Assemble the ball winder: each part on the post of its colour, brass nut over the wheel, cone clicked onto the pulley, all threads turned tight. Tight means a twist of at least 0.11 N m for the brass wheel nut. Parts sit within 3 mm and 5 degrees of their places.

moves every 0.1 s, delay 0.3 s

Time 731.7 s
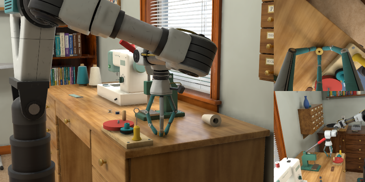C509 R522593588500600500412500452026t500480699i517510699m483510699e536514498

hold
Rt500516495
Rm522486491
R499497501
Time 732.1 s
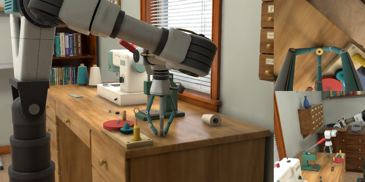C509 R522593588500600500412500452021t500483698i515509699m485509699e536514498

R498486501e504490497
R496473501500499499500
R486460504500497499500
R473456508500494500500
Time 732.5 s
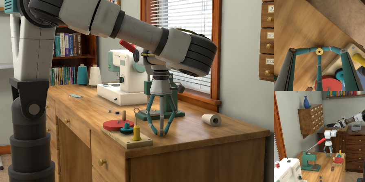C509 R522592588500600500412500452021t500483698i515509699m485509699e536514498

R456463514500491500500
R444476518500489500500
R436489519499488500500
R434496520499487500500
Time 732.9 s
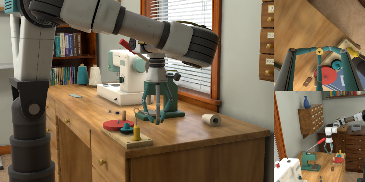C509 R519582589500600500413501450021t500483698i515509699m485509699e537508500

R438501519499487500500
R445504517500488500500
R458507513500489501500
R470509508500491501500
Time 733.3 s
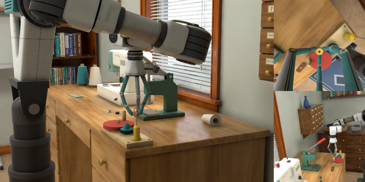C509 R497576596501600500422500437021t500483698i515509699m485509699e535507513

R484508505501494501500
R492505502501497500500
hold
R499500500
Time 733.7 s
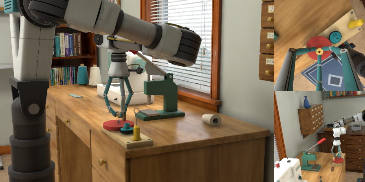C509 R483578601500600500431500428021t500483698i515509699m485509699e530510524

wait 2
R499501500
R499503500
R499504500499500500500
R499505500
R498505500
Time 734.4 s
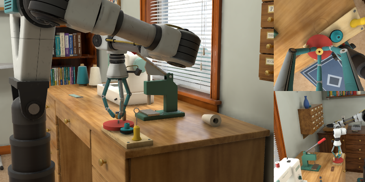C509 R482579601500600500432501427021t500483698i515509699m485509699e530511524

R498506500
R498505501
R499505501
hold
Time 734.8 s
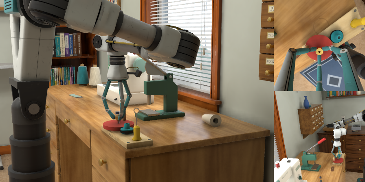C509 R482580601500600500432500427021t500483698i515509699m485509699e530511524

R499502500
hold
Rt500515495i477488490m523486490
hold
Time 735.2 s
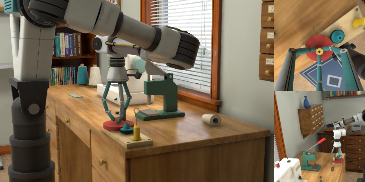C509 R482582601500600500432500427021t500483698i515509698m485509699e529512524

R498501500500503500500
R498501500500520499500
R498501501500539499500
R498501501500553499500
R499501501500559500500
R499501501500561500500
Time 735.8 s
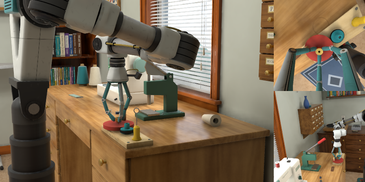C509 R482582601500600500428500431021t500482698i515508698m485508699e529513524

R499501501500561500500e499508493
R499501501500561499500e500504495
R499501501500558499500
R498501501500541499500
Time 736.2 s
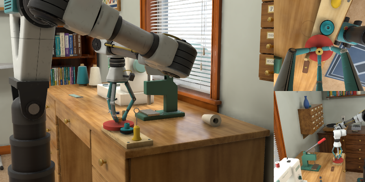C509 R482582601500600500402500479021t500482698i515508698m486509698e527519523

R499501501500522500500
hold
Rm522485491
hold
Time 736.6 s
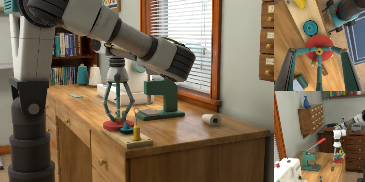C509 R482582601500600500414500552021t500482698i515508698m486509698e525521523

Rt500512497i482491493m516489493
R498500501t500504499i494497498m506496498
R498499501t500499500i501500500m500501500
R499494501m500501500e506492497
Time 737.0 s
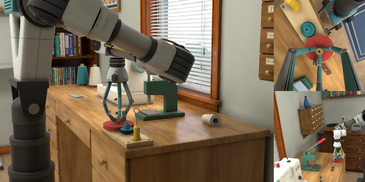C509 R482582601500600500418500557021t500482698i515508698m486508698e525522523

R499490501500496500500e510482498
R499490500500478500500i499500500e515471499
R498494500500456500500e514470499
R498498500500440500500
R498500500500434500500t500501500i499499500
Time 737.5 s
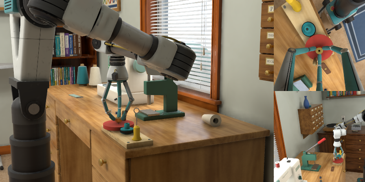C509 R482580601500600500416500555026t500480698i517509699m485510699e526520524

R499500500500433500500t500502500
R499500500500432500500
R499500500500432500500
R499500500500432500500
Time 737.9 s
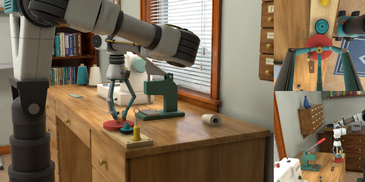C509 R482580601500600500400500491024t500481698i516509699m485510699e530510525

R499500500499432500500
R499500501499432500500
R499500501500432500500
R499501500500432501500
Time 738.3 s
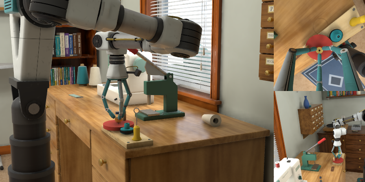C509 R482579601500600500437500422023t500483698i516509699m485510699e532504526

R499501500500432500500
R499502500500436500500
R499502501500454500500m500499500
hold
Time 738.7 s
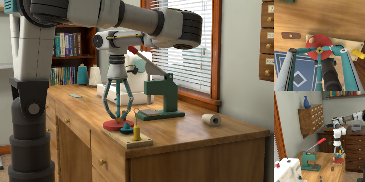C509 R482580601500600500512500401023t500483698i516509699m485509699e533497527

R499501501500492500500
Rm502500500
Ri500499499
R499501500t500499501i498499500
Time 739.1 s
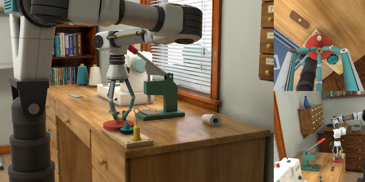C509 R482580601500600500558500419023t500482698i516509699m483508699e533494528

Rt500504499i492496498m508496498
R499502500500504500500
R499502500500522500500t500505499
R499502501500543500500
R499502501500559500500
R499502500500565500500
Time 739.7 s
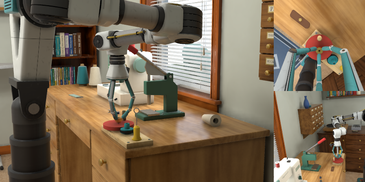C509 R482580601500600500558500419022t500483698i515509699m484508699e533494528

R499502500500567500500m506495498
R499502500500567499500
R499502500500567499500
R499502501500568500500
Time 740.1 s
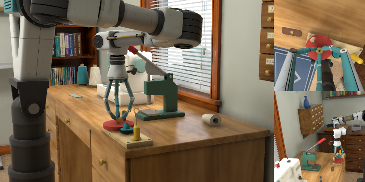C509 R482580601500600500506500400021t500484698i516508699m485509699e533498527

R499502501500568500500
R499502501500568500500
R499502500500567500500i492498498m505494498
R498502501500567500500
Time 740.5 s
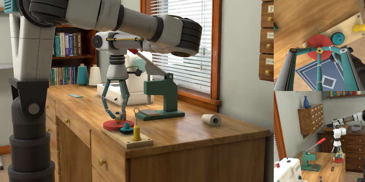C509 R482580601500600500434500425021t500484698i515508699m485509699e532504526

R499502500500567500500
R499502501499568500500
R499502501499568499500
R499502501500568499500e495517493
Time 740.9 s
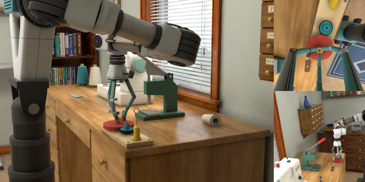C509 R482580601500600500401500484020t500484698i516508699m485508698e530511524

R499502500500567499500m503497499e501505494
R499502500500567500500t500504499i492496498m507498499
R499503500500568500500e504498494
R499503500500568500500t500504499i492496498m507497498e502502494
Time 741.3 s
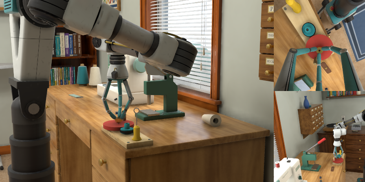C509 R482580601500600500425500566019t500484698i514508698m486506698e527518524

R499503500500568499500t500505499i491496498m508497498e504497495
R498503500500567500500t500505499i489496497m509496497e502501494
R498503500500567500500t500506498i488495496m511495496e501503493
R498503500500567500500t500507498i487494496m512494496e503499494
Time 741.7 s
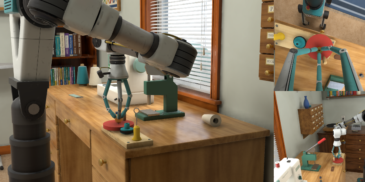C509 R482579601500600500493500600015t500486698i513506698m488506698e527518524

R498503500500568500500t500508497i486493495m514494495
R498503500500568500500t500509497i485492494m515493494e502502494
R498503500500568500500t500510497i483492494m517492494e501503494
R498503501500567499500t500511496i482491493m518491493
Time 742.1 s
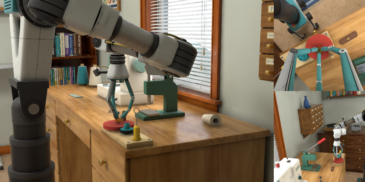C509 R482579601500600500565500576014t500487698i513506698m487506698e527518524

R498503501500567499500
R498503501500564500500e492521492
R499503501500546500500
R499503501500525500500
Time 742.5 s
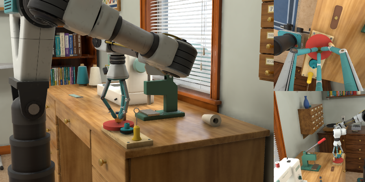C509 R482580601500600500600500508014t500487697i512506698m487505698e527518524

hold
hold
hold
R499502501
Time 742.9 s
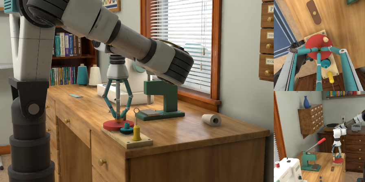C509 R482580601500600500588500452014t500487697i512507698m487506698e524523523

Rt500506498i488494496m513495496
R499501501t500498500i498500499m502501499
R498500501500497500500t500492502i506504501m495505501
R498500501500477500500t500491503i507505502m494506502
R498500500500455500500t500490503i508505502m493506502
R499500500500438500500t500497501i503501501
R499500500500432500500t500500499m499500500e514475496
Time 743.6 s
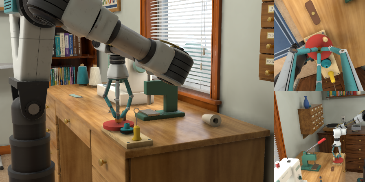C509 R482580601500600500587500451016t500486697i512507698m487506698e524524523

R499499500500430501500t500502499i499499500m501499500
R499500500500429501500
R499500500500429501500
R499500501500429500500
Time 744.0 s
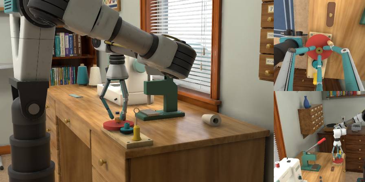C509 R482580601501600500600499510033t500477700i519511700m480512700e527518524

R499500501500429500500e509477499
R499500501499429500500
R499500500499429500500
R498500500500429500500
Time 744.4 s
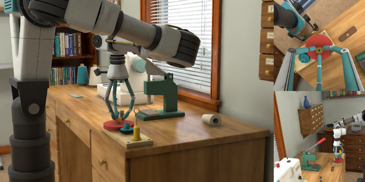C509 R482580601500600500559500580030t500478699i519511700m481511700e530510525

R498500500500429500500
R499500500500429500500
R499500501499429500500
R499500501499429500500e505480499
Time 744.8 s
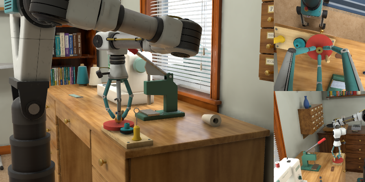C509 R482580601500600500480500598030t500478699i519510700m481511700e532503526

R498500501499429500500
R499500500500429500500
R499500500500429500500
R499500500500429500500
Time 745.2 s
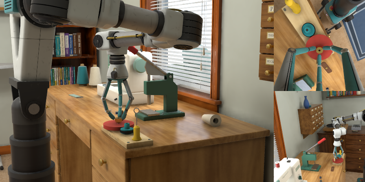C509 R482580601500600500414500551030t500478699i519510700m481511700e533497527

R499500500500429500500
R499500500499430500500
R499500500499430500500e502485499
R499500500499429500500
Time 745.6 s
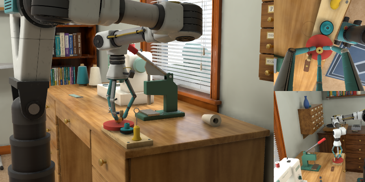C509 R482580601501600500405501470030t500478699i519510700m481511700e533491529

R498500501500429500500
R498500501500429501500
R498501500500429501500
R499501500500433500500
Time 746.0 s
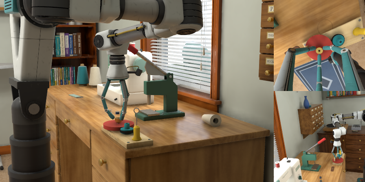C509 R482580601501600500458500409030t500478699i519510700m481511700e533486530

R499501501500452500500e502490497
hold
hold
R499500500500498500500
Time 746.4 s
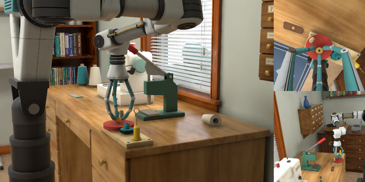C509 R482580601500600500538500408030t500478699i519510700m481511700e533482531

hold
hold
R499500501t500502500i497499500m503499500
R499501501500504500500t500504500i496498500m505497500
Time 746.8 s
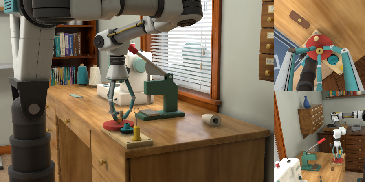C509 R482580601500600500558500418030t500478699i519510700m481511700e533480531

R499501501500524500500t500504500i496498500
R499501501500546500500t500501500i497498499m503498499
R499500501500562499500t500506498i491495496m509494496
R499501500500568499500t500510496i485493494m514490494
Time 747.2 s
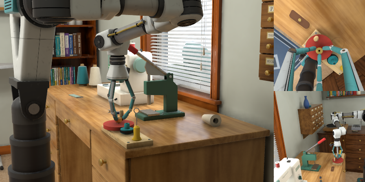C509 R482580601500600500557500418026t500481699i516510700m483510700e533480531

R498500500500570499500t500510496m515489493
R498500501500571500500m514489494
R499501501500571500500t500501500i495497499m506495498e503513491
R499502501500571500500i494497498m506496498
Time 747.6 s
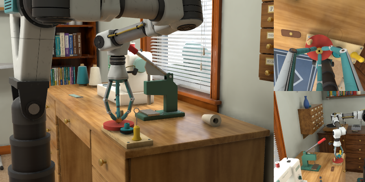C509 R483580601500600500500500400022t500483699i514508699m485510699e533484530

R499502501500571499500t500501500i493496498m508495498
R499502501500571499500t500503499i491496497m509494497
R499502501500571499500t500504499i489495496m510493496
R499502501500571500500t500505499i488494496m511492496
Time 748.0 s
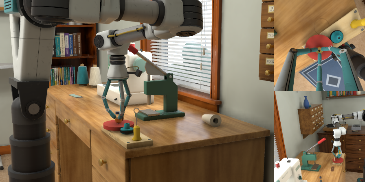C509 R482580601500600500426500433015t500487697i513506698m488509698e533488529

R500502501500570500500t500506498i486494495m512491495
R500502501500570500500t500508497i485493494m514491494e501516491
R500502501500571499500t500509497i484492494m515490494
R500502501500571499500i483492493m516489493
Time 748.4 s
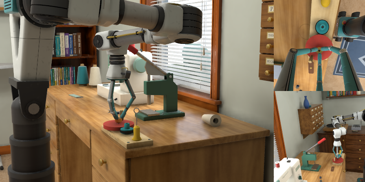C509 R482580601500600500400500510015t500487697i513506698m488508698e533494528

R500502501500571499500
R500502501500571499500
R500502501500571499500
R500502500500571499500e498520490
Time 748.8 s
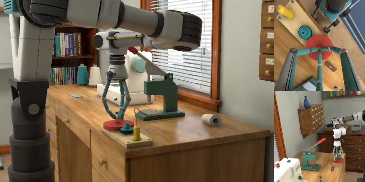C509 R482580601500600500440500580015t500487697i513506698m488508698e532500527

R500502500501570499500
R499502500500570499500
R499502500500571500500
R499502500500571500500e495523490
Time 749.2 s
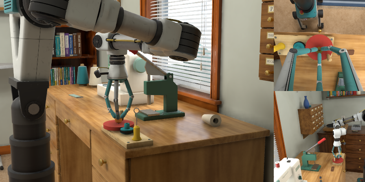C509 R482580601500600500519500598015t500486697i513505698m488508698e531507526

R499502500500571499500
R499502500500570499500
R498502500500571499500
R498502500500567499500e491524491
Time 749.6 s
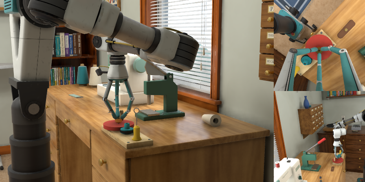C509 R482580601500600500585500552015t500486697i512506698m487507698e528514524

R498502500500548499500
hold
hold
hold
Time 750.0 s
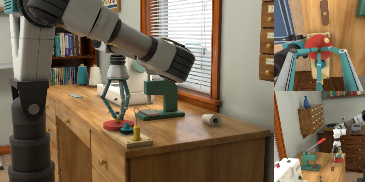C509 R483580601500600500596500473015t500486697i512506698m487507698e525522523

R498501500500500500500
hold
Rm517491493
Rt500506499i489495496m512494496
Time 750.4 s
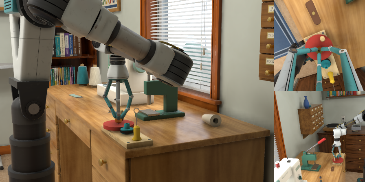C509 R483580601500600500588500452015t500486697i512506698m487507698e524524523

R498500500t500498501i499500500m502499499
R498499500t500493502i506504501m495503501
R498499500500496500500t500491503i508505502m494504502
R498499501500476500500t500490503m494504502
R498499501500454500500t500497501i503502501
R499499501500437500500
R499500500500432500500t500502500e514474497
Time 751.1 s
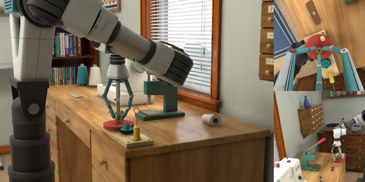C509 R482580601500600500589500454028t500479700i518510699m482510699e524524523

R499500500500430500500
R499500500500430500500
R499500500500429500500
R499500500499429500500
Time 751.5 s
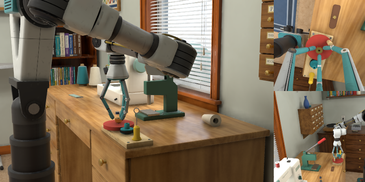C509 R482580601500600500597500523031t500478700i519511700m481511700e527518524

R499500501499429500500
R499500501499430500500e509477499
R498500501500430501500
R499499500500430501500
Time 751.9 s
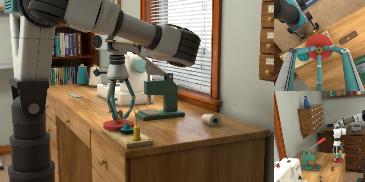C509 R483580601501600500549500587031t500479700i519511700m481511700e530510525

R499500500500429500500
R499500500500429500500
R498500500499429500500
R498499500499430500500
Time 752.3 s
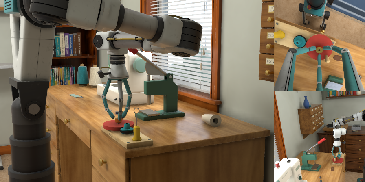C509 R482579601500600500469500595031t500479700i519511700m481511700e532503526

R498500501500430500500e504481499
R499500501500429500500
R499500501500429500500
R499500500500429500500
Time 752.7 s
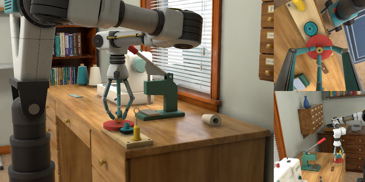C509 R482579601500600500413500550031t500479700i519511700m481511700e533497527

R499500500500430500500
R499500500500430500500
R499500500500430500500
R499500500499429500500
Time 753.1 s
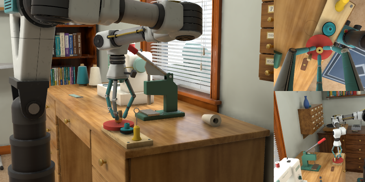C509 R482580601500600500409500460031t500479700i519511700m481511700e533491528

R499500501500429500500
R499500501500429500500e501485500
R498501501500429500500
R498501500500433500500
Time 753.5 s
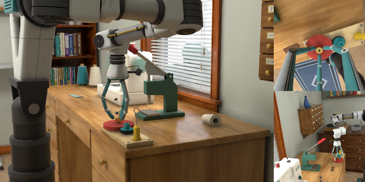C509 R482580601500600500468500405031t500479700i519511700m481511700e533487529

R498501500500453500500
R499501500500475500500
hold
hold
